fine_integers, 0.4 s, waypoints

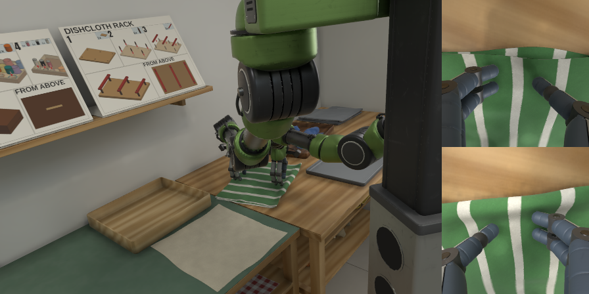R 671 59 24, -1 1 -100, -80 60 1, 40, tips 0 -29 145, 12 28 147, -12 28 147. L 774 199 23, -2 1 -100, 77 -64 -2, 41, tips 0 30 145, 12 -29 146, -12 -28 146. Base. Camera -510 392 635, 93 -9 -35, -14 -98 -12
67123,5924,2377,14084,-27979,-172,4028,0,-2920,14539,1151,2826,14698,-1151,2810,14693,77447,19884,2253,-28296,-13265,147,4091,0,2973,14524,1152,-2853,14635,-1152,-2803,14613,0,0,0

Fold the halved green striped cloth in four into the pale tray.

67128,5702,1854,14082,-27979,-174,4039,0,-2871,14533,1151,2835,14692,-1152,2820,14686,77429,19930,1725,-28295,-13264,139,4108,0,2988,14523,1151,-2872,14634,-1151,-2812,14606,0,-6,0
